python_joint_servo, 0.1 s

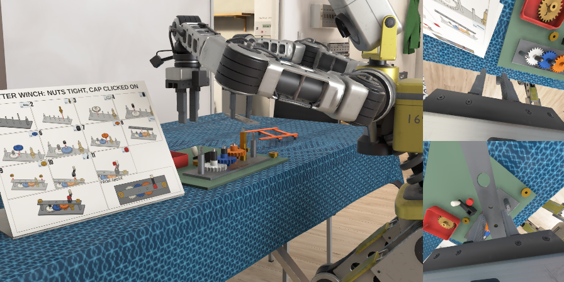R joints 108 31 -91 97 -74 92 -58, 439 -93 142, 2 6 -100, -83 -56 -5, 36. L joints 112 52 -91 96 106 -105 34, 441 256 181, 0 0 -100, -22 -98 0, 32. Torso joints 241. Base. Camera -129 1415 367, 40 -90 -19, -92 -40 0
right.servo_j([1.877, 0.547, -1.591, 1.689, -1.283, 1.611, -1.015])
right.gripper.move(0.036)
left.servo_j([1.957, 0.900, -1.582, 1.676, 1.842, -1.835, 0.591])
left.gripper.move(0.032)
torso.move(0.241)
base.move(0.000, 0.000, 0.000)

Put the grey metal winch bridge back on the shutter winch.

right.servo_j([1.909, 0.403, -1.624, 1.618, -1.256, 1.612, -0.665])
right.gripper.move(0.001)
